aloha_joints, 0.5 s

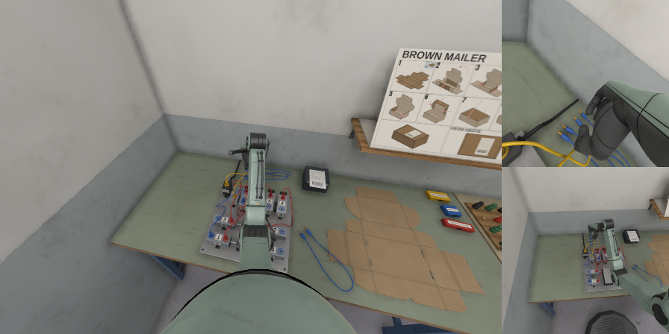R joints -5 34 91 8 -89 -4, 751 110 113, -1 7 -100, 97 23 0, 13, tips 22 34 129, 23 79 130, 8 53 89, -14 48 80. Torso joints 634. Base. Head 7 46. Camera 110 9 755, 69 8 -72, 11 -99 0
[-0.084, 0.598, 1.592, 0.144, -1.553, -0.076, 0.11, 0.022, 0.034, 0.129, 0.023, 0.079, 0.130, 0.008, 0.053, 0.089, -0.014, 0.048, 0.080, 0.634, 0.000, 0.000, 0.000, 0.115, 0.801]

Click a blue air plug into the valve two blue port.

[-0.082, 0.709, 1.303, 0.239, -1.494, -0.049, 0.11, 0.022, 0.033, 0.129, 0.023, 0.079, 0.130, 0.008, 0.053, 0.089, -0.014, 0.048, 0.080, 0.634, 0.000, 0.000, 0.000, 0.115, 0.802]
